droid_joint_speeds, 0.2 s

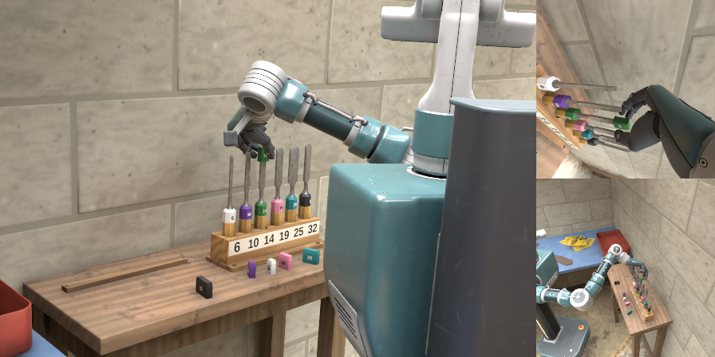R joints 88 3 -66 77 27 -94 8, 673 74 223, 42 -57 -71, 82 57 2, 26, tips 15 26 124, 24 67 126, 6 67 126, -10 41 60, -22 40 54. Torso joints 556. Base. Camera -673 382 502, 94 -23 -24, -22 -97 5

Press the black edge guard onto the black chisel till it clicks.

[0.07, -0.02, 0.04, -0.04, 0.04, -0.03, -0.05, 0.72, 0.000, 0.000, 0.000, 0.000, 0.000, 0.000, 0.000, 0.000, 0.000, 0.000, 0.000, 0.000, -0.005, 0.006, -0.005, 0.000, 0.000, 0.000, 0.00]
